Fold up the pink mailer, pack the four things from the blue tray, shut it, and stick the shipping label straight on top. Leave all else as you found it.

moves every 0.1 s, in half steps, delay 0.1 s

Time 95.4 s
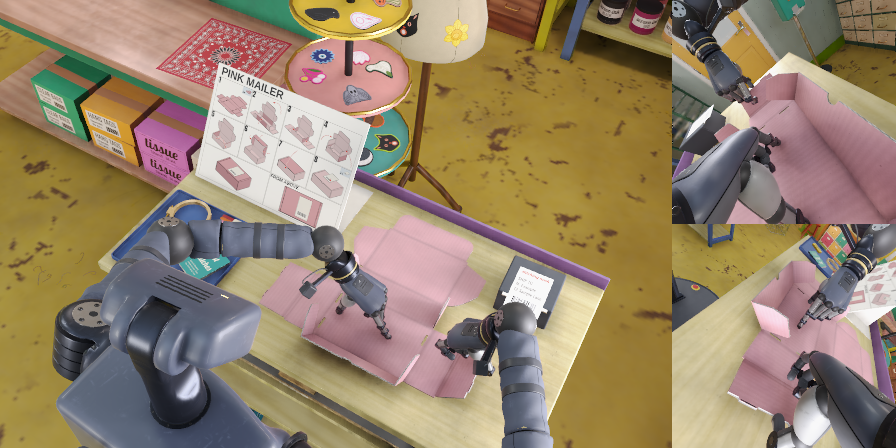C550 R570823430523597489421525556032t516514608i516578607m506544574r490540566l478539560e577775346 L519830459500600501414500551074t515514622i516393623m506456574r490459566l479461559e422774470

R457492531484500473500t500504498
R491486510495498495500 Lt501493502i500495497
R534482488509498521500
R565504471517502533500t501499500 Li500495497
R568538467518502533500t501497501 Lt500493501
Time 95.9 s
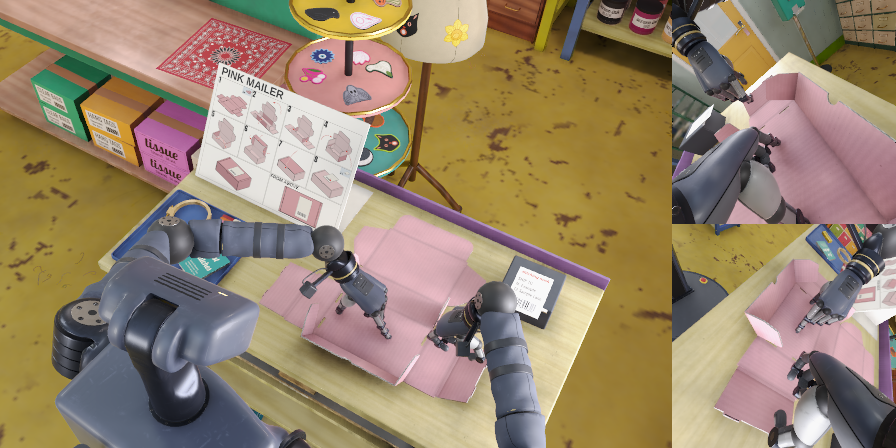C550 R569817431527595487422530554028t515519606i516578607m506544574r490540566l478539560e577772351 L519830459500600501414500551075t515514622i515393623m506456574r490459566l479461559e422774470

R553560478517500533500t500497501
R533564490517500531500 L498542501t501493501i500494497
R517548498519500532500
R503526505517500531500
R486510515510500519500 Lt500493502
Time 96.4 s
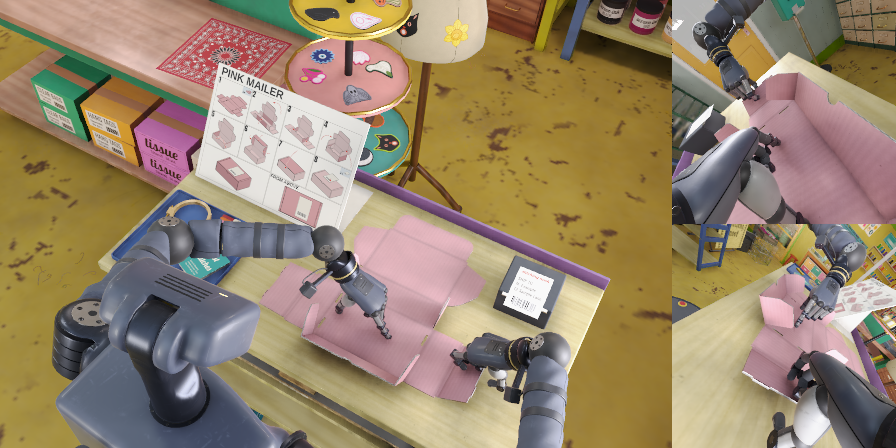C550 R576830426497600504418495557031t516515607i516578607m506544574r490540566l478539560e576779341 L519830459500600501414499551075t515514622i515392623m506456574r490459566l479461559e422774470

R474500522
R471478524e505490505 Li500495497
R474458522 Li500494497
R469450523 Lt500492502
R460450529500498502500 L495542503
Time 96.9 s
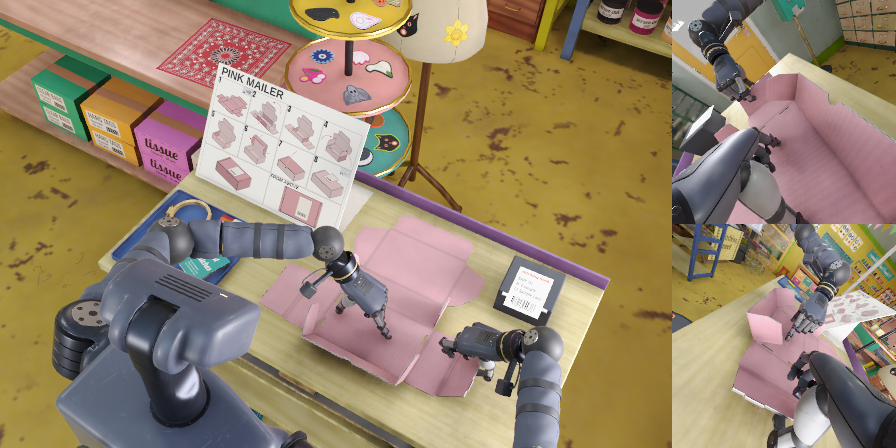C550 R569823431492599507418490557031t516515607i516578607m506544574r490540566l478539560e575779342 L520830458501600501414500551075t515515621i515393623m506456574r490459566l479461559e422774470

R452452535
R445456538 Li500494497
R443464539 Li500494497
R445474540t501501500
R450488537
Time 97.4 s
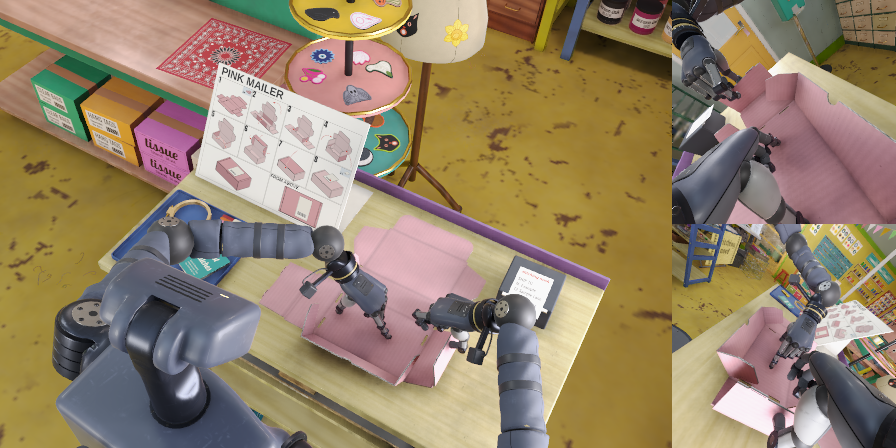C550 R554810439492599507418490556031t515515607i516578607m506544574r490540566l478539560e575777348 L519830459500600501414500551075t515514622i515393623m506456574r490459566l479461559e422774470

R457492531
R491470512497498497500
R527444499495498495500e515462508
R550440514496496493500e512452526
R554454540494494492500
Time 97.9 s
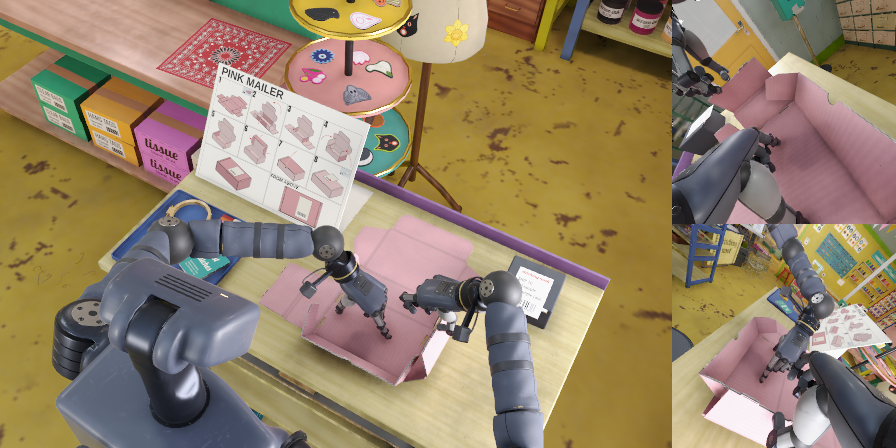C550 R550800442495600504417493555030t516516607i516578607m506544574r490540566l478539560e575773354 L519830459500600501414499551075t515514622i515392623m506456574r490459566l479461559e422774470

R545484569494494492500 L498542501
R536508581495496495500
R521514557497498497500 Li500495497
hold
R507506504 L498542500
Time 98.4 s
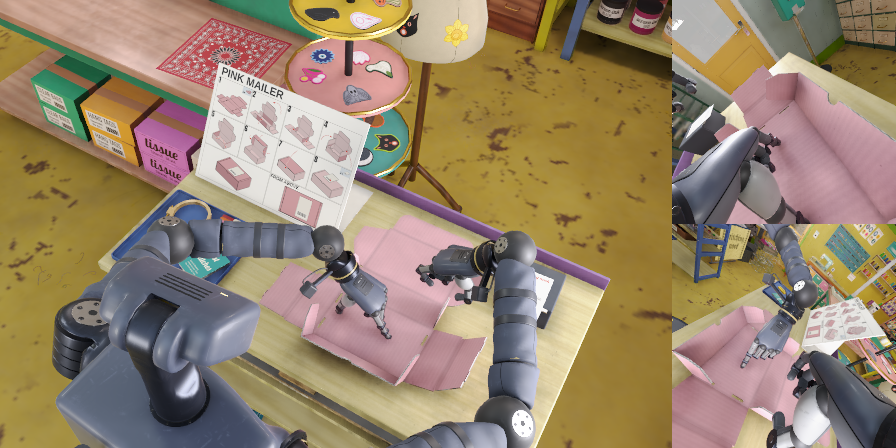C550 R558796456500600500415500552030t516516607i516578607m506544574r490540566l478539560e571765371 L519830459500600501414499551075t515514622i515392623m506456574r490459566l479461559e422774470

hold
L498542501
hold
R506506508
R506506508
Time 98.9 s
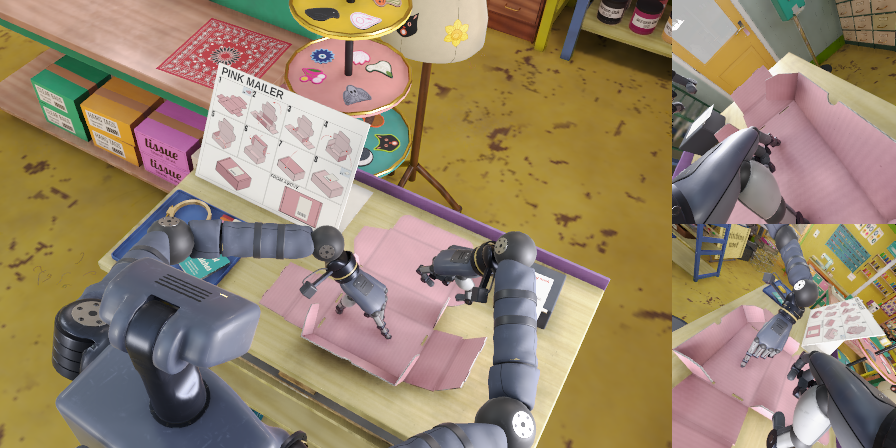C550 R558796456500600501415500552030t516516607i516578607m506544574r490540566l478539560e571765371 L519830459500600501414500551075t515515622i515393623m506456574r490459566l479461559e422774470

hold
hold
hold
hold
hold
hold
hold
hold
hold
hold
hold
Lt499493501i500495497
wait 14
Rt500499501i500501502m500500501
Rt501496507i500506510m499500510
Rt501487514i502516516m498507530 Li500496498
Rt499479515i506523514m499535547
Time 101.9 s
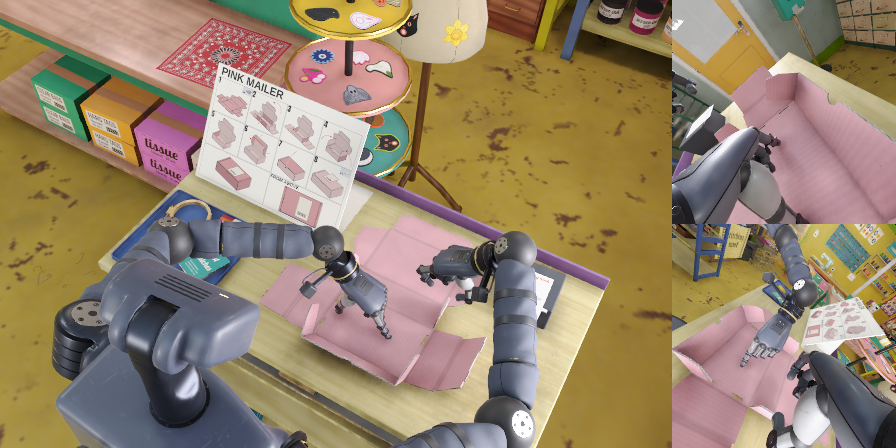C550 R559796456500600501415500552032t517515609i516581611m506543576r490540566l478539560e571765371 L519830459500600501414500551075t515515621i515392623m506456574r490459566l479461559e422774470

Rt497478509i505517507m500555539
Rt499484502i506506502m500550520
Rt499493499i503503499m502532503
Rt500497499m501514500
Rm501507500
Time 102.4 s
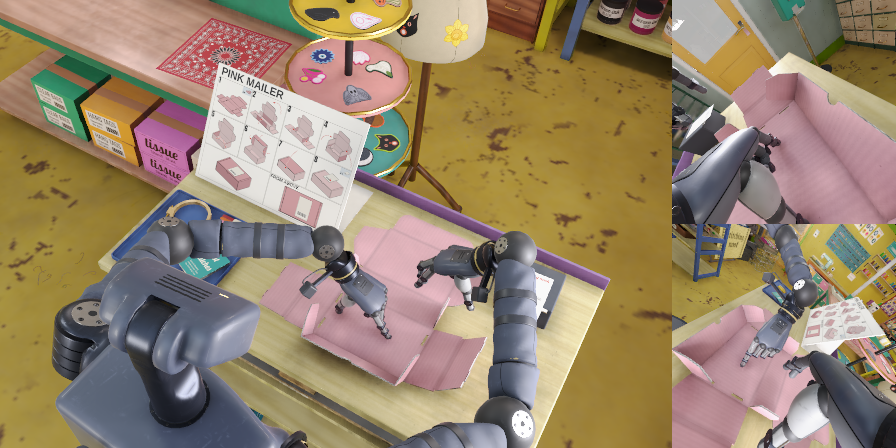C550 R559796456500600501415500552096t515489623i523603625m505600625r490540566l478539560e571765371 L519830459500600501414500551075t515515621i515393623m506456574r490459566l479461559e422774470

R506508508t500510501i501495500m501491500
R509514513t500517502i501490500m500488500
R512518517t500516501m500488500
R514520518t500512500i500496498m500488500
R514520518t500511500i500494499m500488500
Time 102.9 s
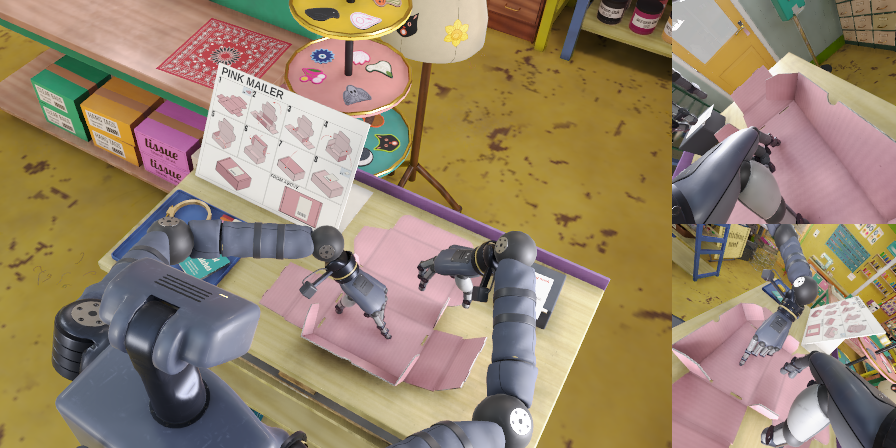C550 R559798457500600501415500552076t515502625i524592627m506594625r490540566l478539560e570765372 L519830459500600501414500551075t515515621i515393623m506456574r490459566l479461559e422774470

R514520518t500513500i500490500m500488500
R512520517t500512500i500488500m500488500
R512522517t500510500i500489500m500488500
R513522516t500509500i500488500m500488500
R513522516t500509500i500488500m500488500
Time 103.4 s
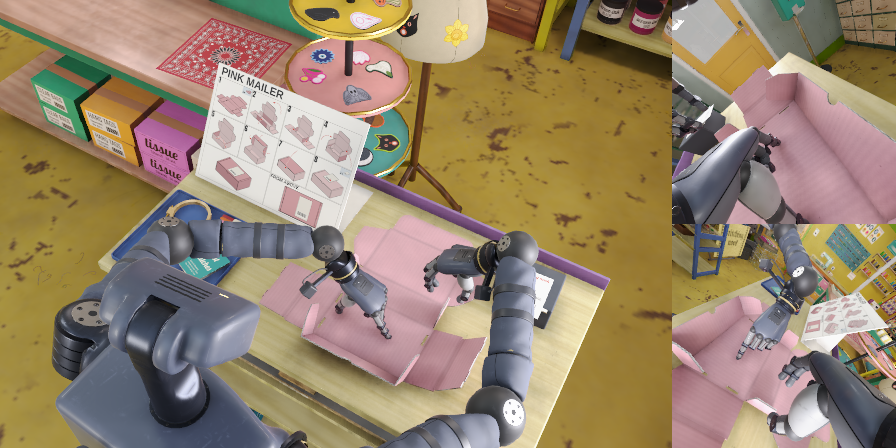C550 R561802461500600501415500552043t515519625i524579626m506575625r490540566l478539560e568765376 L519830459500600501414500551075t515515621i515393623m506456574r490459566l479461559e422774470

R511524513t500509500i500488500m500495500
R509524513t500503500i500494500m500495500
R509524513i500498500m500499500
R509524513t500506498i499496499m500494499r500500499l501500499
R510526511t500502499i500498499m500499499r500500501l501500500
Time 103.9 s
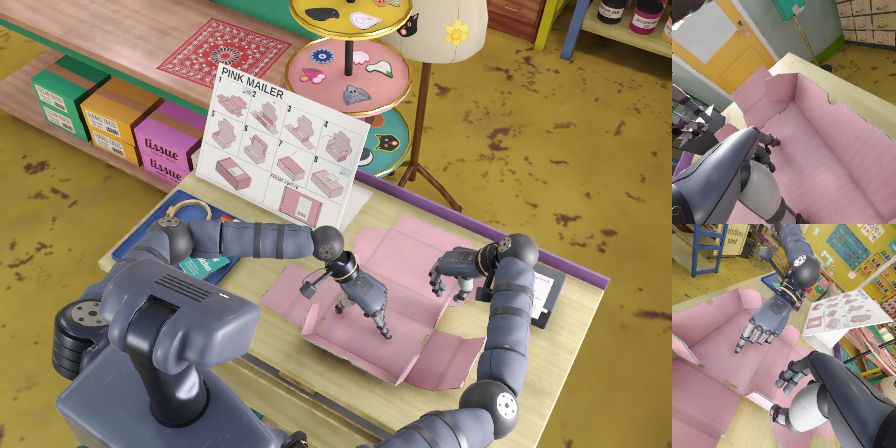C550 R563807463500600501415500552022t515528625i524565626m506564626r490540566l478539560e565766379 L519830459500600501414500551075t515515621i515393623m506456574r490459566l479461559e422774470

R508526510t500506499i500495499m500497499r500500499l500500499
R508526508t500499501i500500501m500502501r500500501l500500501
R506526508i500501501m500501501
R507526506
R505526505
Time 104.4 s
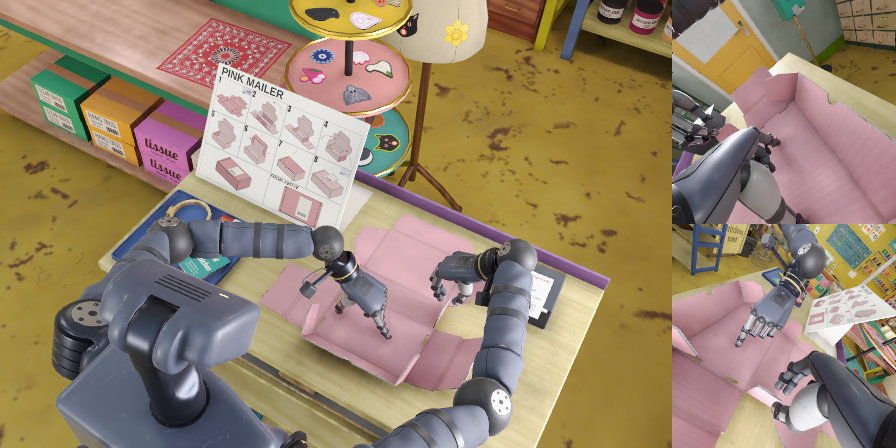C550 R564812464500600501415500552016t515532624i524563626m506563626r490540566l479539560e564767381 L519830459500600501414500551075t515515621i515393623m506456574r490459566l479461559e422774470

R505526505
R505526505500502500500
R505522505
R505514505
hold
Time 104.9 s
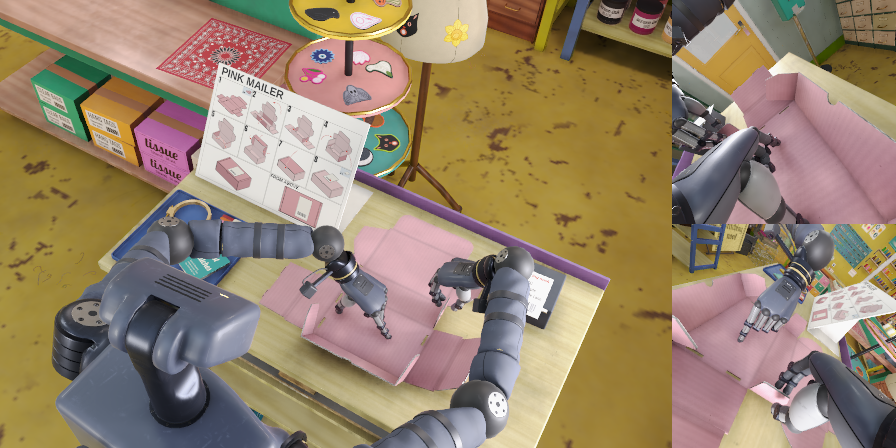C550 R564818464500600501415500553017t515531624i524563626m506563626r490540567l479539560e563770380 L519830459500600501414500551075t515515621i515393623m506456574r490459566l479461559e422774470

R505506505
hold
hold
hold
R505506503
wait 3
Rt500505500i500494500m500494500
hold
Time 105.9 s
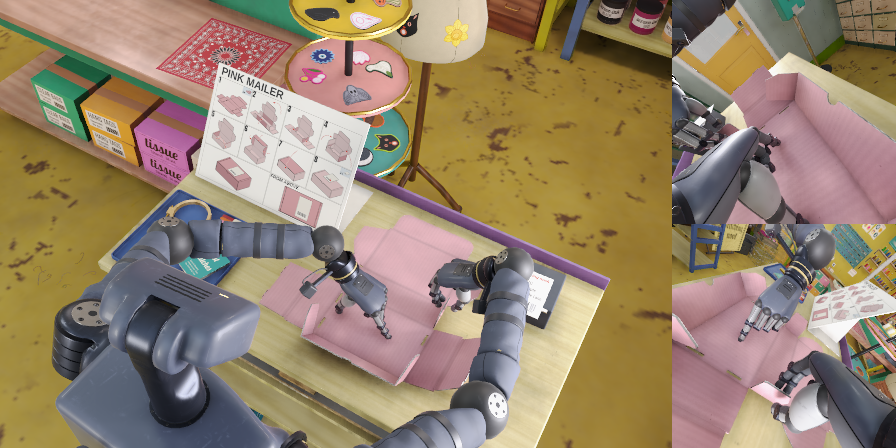C550 R564818464500600501415500553017t515531624i524563626m506563626r490540567l479539560e563770380 L519830459500600501414500551075t515515621i515393623m506456574r490459566l479461559e422774470

Rt500505500i500493500m500494500
Rt500505500i500493500m500494500
Rt500505500i500493500m500494500
Rt500505500m500494499
R502506507t500503499i499496499m500498499
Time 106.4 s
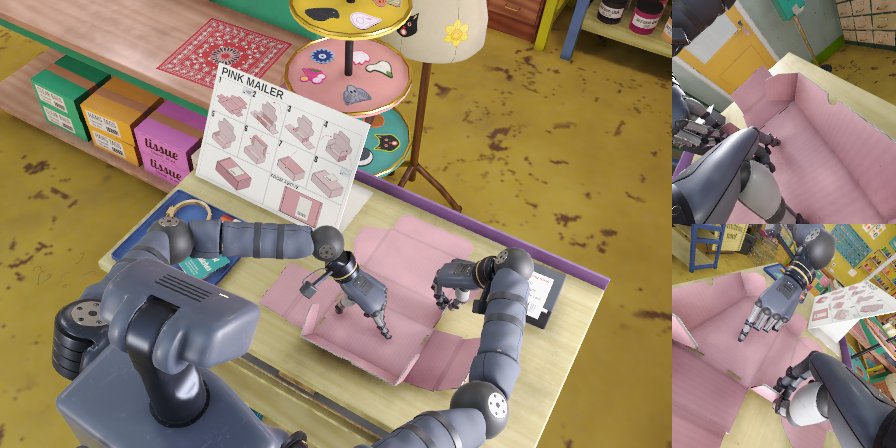C550 R564818464500600501415500553002t515537625i524554627m506554626r490540567l479539560e563770380 L519830459500600501414500551075t515515621i515393623m506456574r490459566l479461559e422774470

R498506508t501510496i498495497m500496497r500500498l500500498
R496506509t502517493i498493496m499494496r500500497
Rt502518492i498492496m499493495l501500497
R501502502500500500500t502517494i498491497m499492496r500500497l501501497
R498496493505500497500r500500497
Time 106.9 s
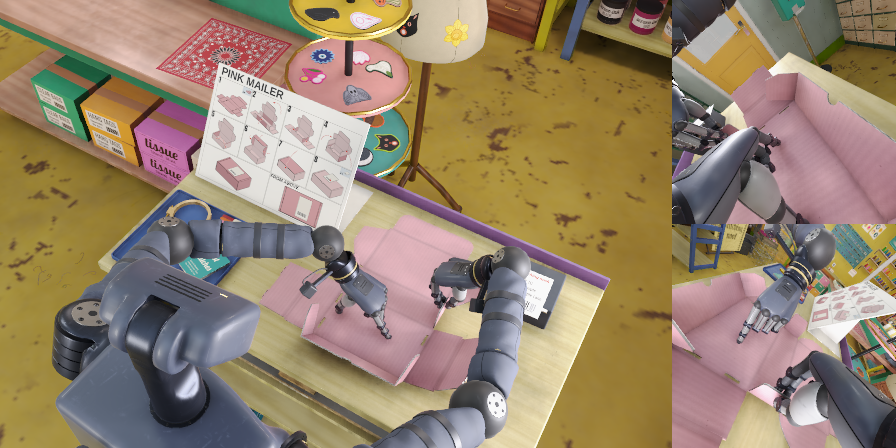C550 R562818465500600501415500553000t515540624i524553625m506553625r490540564l479539558e563770381 L519830459500600501414500551075t515515621i515392623m506456574r490459566l479461559e422774470

R494494484510500494500r500500497l501500498e530512452
R493494478510500494500r500500497l500500498
R489496477509500496500
R487498476509500496500r500501497l500500498
R485498476509500496500
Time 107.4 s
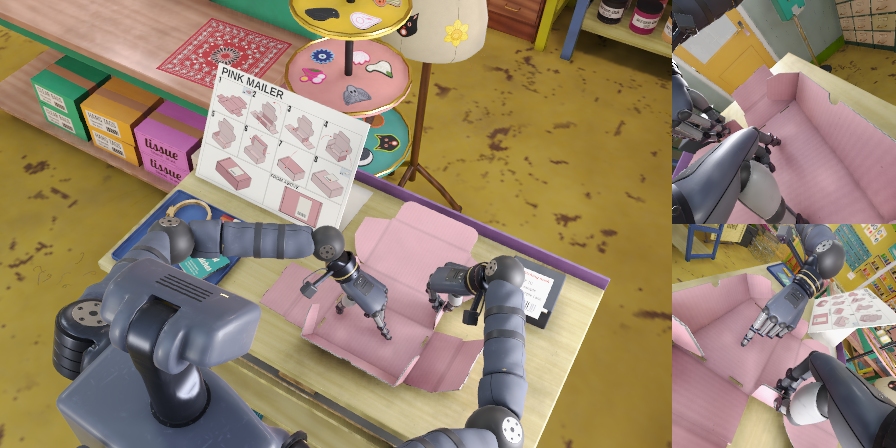C550 R560816460506599509415500553000t515539624i524552626m506553625r490540560l479540554e569773370 L520830458500600501414500551075t515514621i517392623m506456574r490459566l479461559e422774470

R486502474509498496500t503517493r500501498l500501498
R486506474509498496500 Li497496498
R486510474507500496500i498491496m500494497r499501498
R489514477505500495500 Li496497498
R495514486m500495498r500501499l500501499
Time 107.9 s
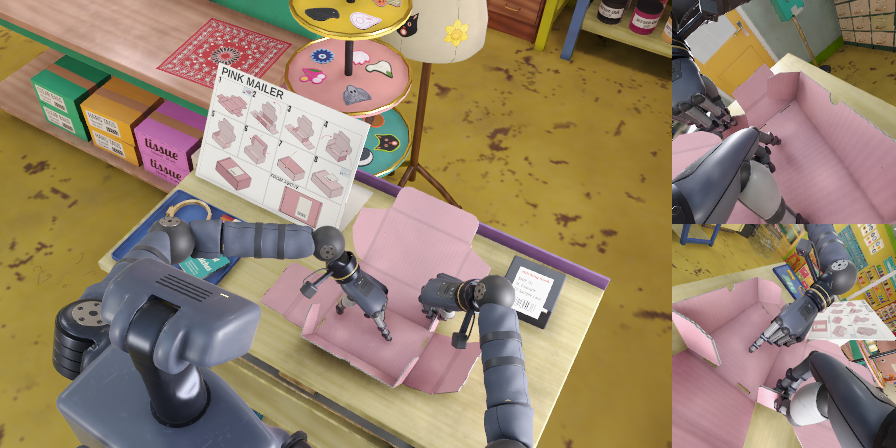C550 R556815454511597520415499553000t514539624i524552626m506552624r490541557l478541552e573777357 L520830458500600501414499551075t515514621i517391623m506456574r490459566l479461559e423774470

Li496499498
R501512502497500503500 L497542505i496499499
Lt501494502
hold
Rt505518494r499501499 Li497499499
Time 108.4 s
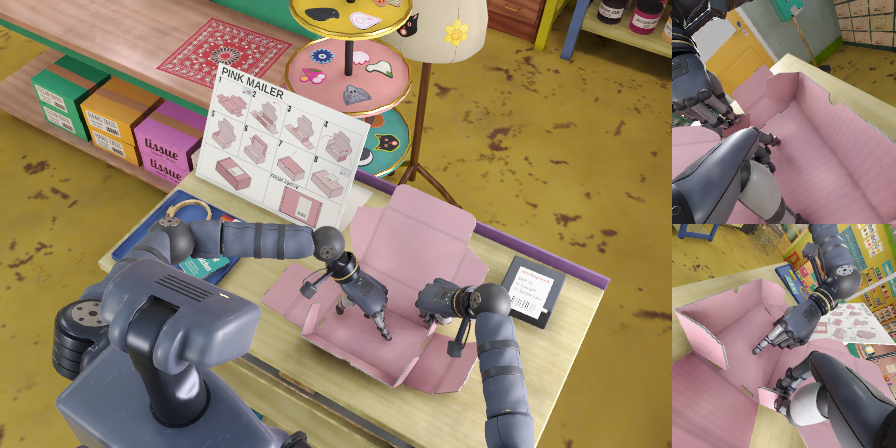C550 R555815452512597522415499553000t514539624i524552626m507552624r490542556l478542551e573778354 L519830458500600501414499552075t514514621i516392623m506456574r490459566l479461559e423774470

Li497499499
R502512500 Li497499499
R497516487500502498500 Lt502493502
R491522469505506497500
R488526464505504495500
R488530472507502496500t506519493m499495499
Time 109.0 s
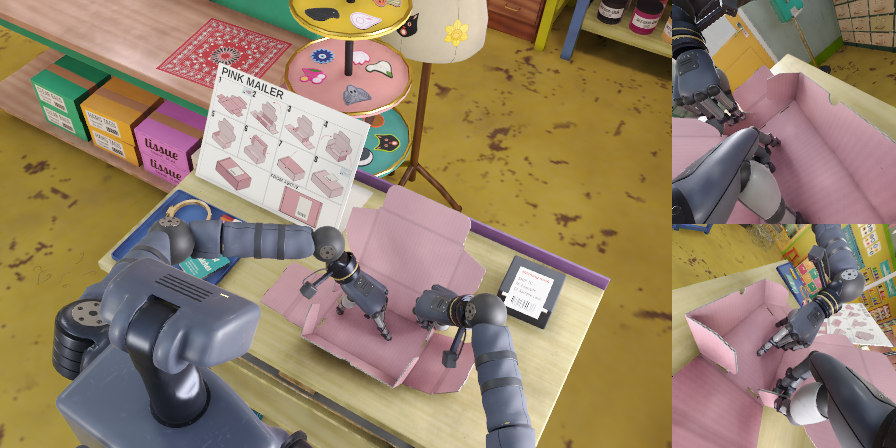C550 R553816447516595527416499555000t513539625i524551625m507552624r490543556l478542551e574779347 L520830458500600501414500552075t514514622i515393623m506456574r490459566l479461559e423774470

R490532481507500496500
R492534482507500496500
R494538482505500495500 Lt503494501
R496540484505500495500
R500532492503500497500t507519492
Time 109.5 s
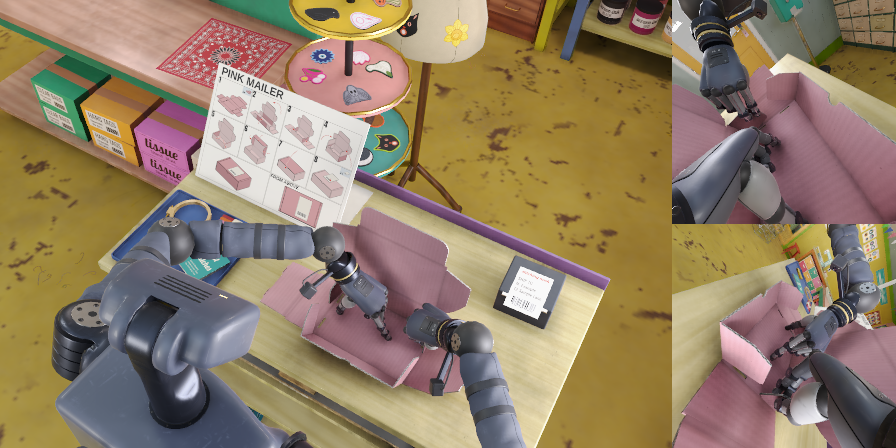C550 R550821443521591535416498555000t513539624i524551625m506552624r490543556l478542551e574781339 L519830458500600501414500552075t514514622i515392623m506456574r490459566l479461559e423774470

Li497500499
R504520501 Lt504493502
hold
hold
Lt504493502
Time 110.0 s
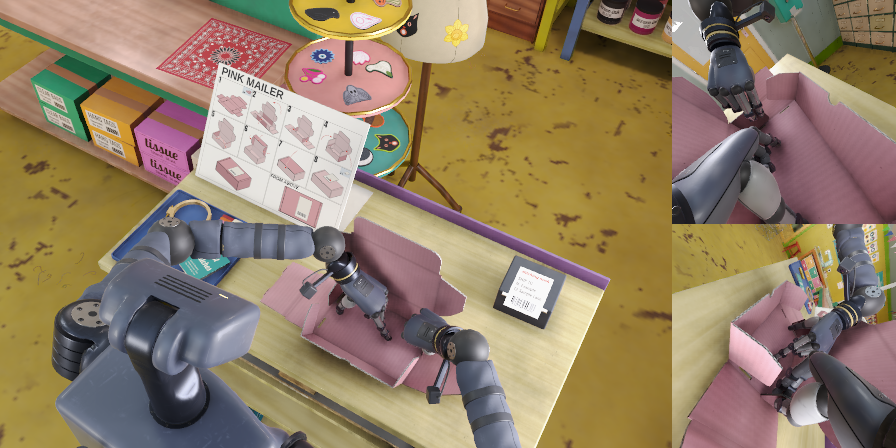C550 R550822442523590538416498554000t513539624i524551625m506552624r490543556l478542551e574782336 L520830458500600501415500552075t514514621i515393623m506456574r490459566l479461559e423774470

Rt509519493
L494518507497498495500
L492480506496498484500
L494442507494498476500
L495412503495498472500t501500500i501498499e450482512
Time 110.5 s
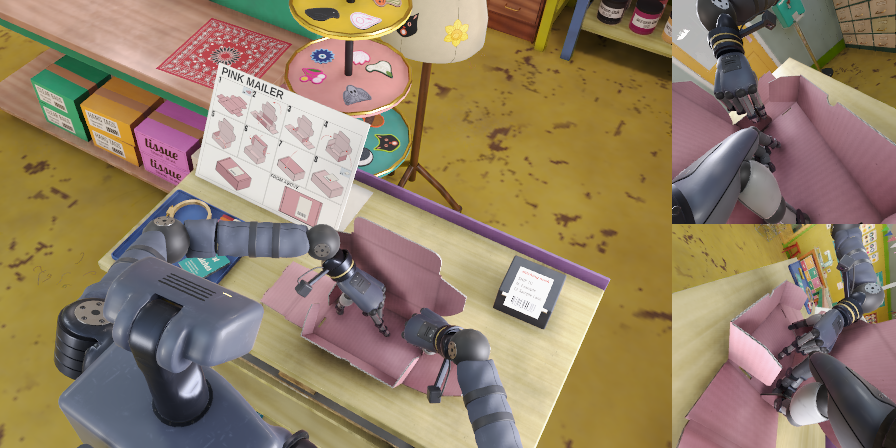C550 R550822442522590537416498554000t514539624i524551625m506552624r490543556l478542551e574782336 L519824459510600499415509552067t518508623i512396624m506456574r490459566l479461559e417774471

R504518499 L485410501497500472500t498503500i502498500
L475416500497500472500t498504500
L455430499497500472500i502498499
L433446498499502473500t499501500
L441470496499502481500
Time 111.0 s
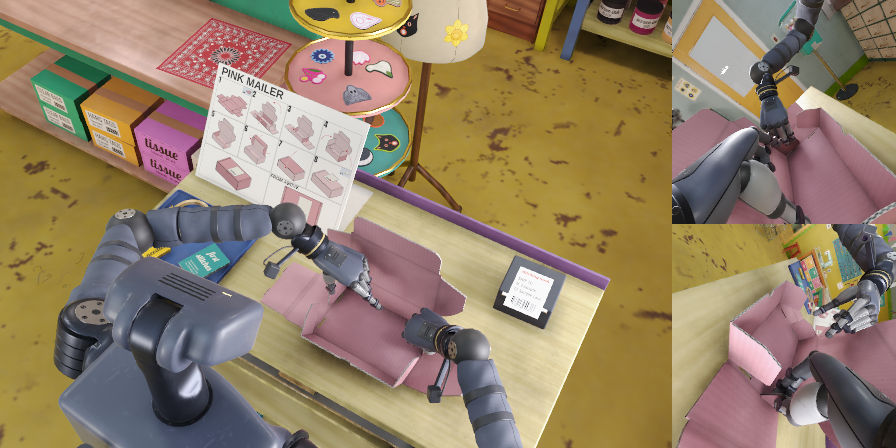C550 R550822442522590537416498554000t514539624i524551625m506552624r490543556l478542551e574782336 L512804458533594498419529551071t516512623i515395624m506456574r490459566l479461559e402771472

L473490500i500499500
hold
Rt509520492m500496499 L506504501
hold
hold
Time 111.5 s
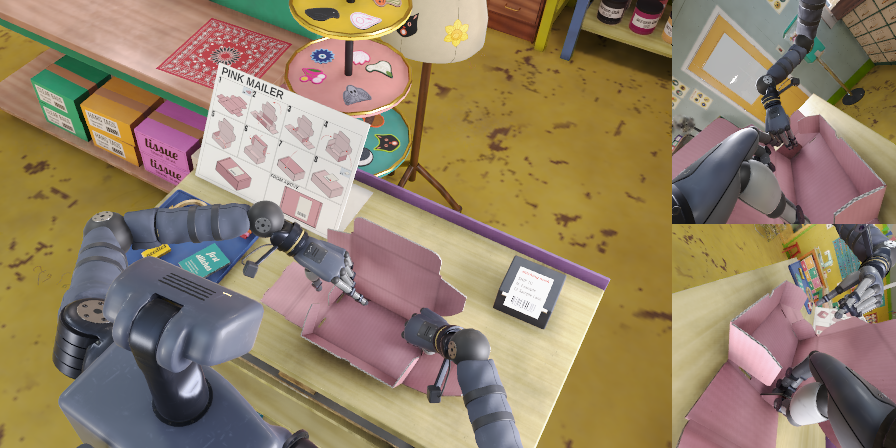C550 R550822442522590537416498554000t514539624i524551625m506553624r490543556l478542551e574782336 L506801457538592497422534552072t515512623i515394624m506456574r490459566l479461559e392771470

hold
L500500500
hold
L502502500
hold
hold
